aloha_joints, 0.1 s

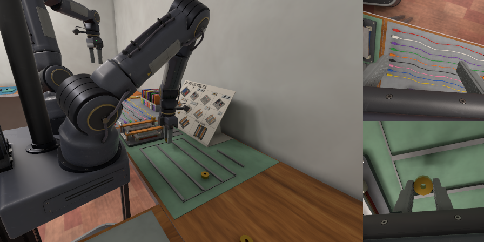R joints -5 51 16 110 -54 41 -99, 409 -69 45, 0 -1 -100, -28 -96 1, 29. L joints 15 -1 -17 85 -17 85 -32, 321 481 365, 0 0 -100, 0 100 0, 110. Torso joints 562. Base. Camera -60 -624 408, 66 66 -35, 72 -69 4
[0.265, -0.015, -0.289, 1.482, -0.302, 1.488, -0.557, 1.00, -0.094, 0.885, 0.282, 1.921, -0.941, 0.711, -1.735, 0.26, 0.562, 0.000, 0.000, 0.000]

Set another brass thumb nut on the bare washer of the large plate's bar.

[0.265, -0.015, -0.289, 1.482, -0.301, 1.488, -0.558, 1.00, -0.183, 0.902, 0.379, 1.913, -0.943, 0.785, -1.860, 0.17, 0.563, 0.000, 0.000, 0.000]
